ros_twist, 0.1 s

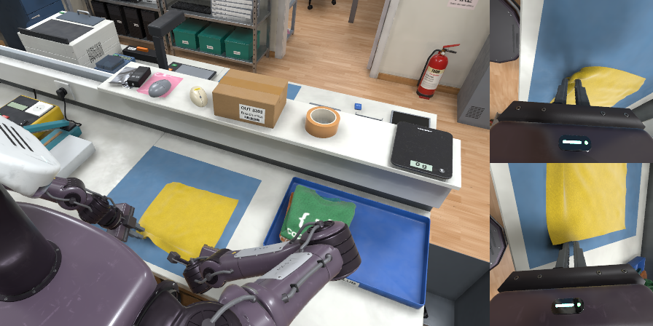R 405 -7 23, 57 25 -78, 81 0 59, 8. L 403 248 24, 33 -25 -91, 91 33 24, 14. Base. Camera -15 -320 975, 64 28 -72, 40 -92 -1

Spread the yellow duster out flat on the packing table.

right_twist: {linear: {x: -0.003, y: -0.002, z: 0.007}, angular: {x: 0.00, y: 0.00, z: 0.00}}
right_gripper: {position: 0.015}
left_twist: {linear: {x: 0.000, y: 0.000, z: 0.000}, angular: {x: -0.02, y: 0.02, z: 0.00}}
left_gripper: {position: 0.017}
cmd_vel: {linear: {x: 0.000, y: 0.000}, angular: {z: 0.00}}
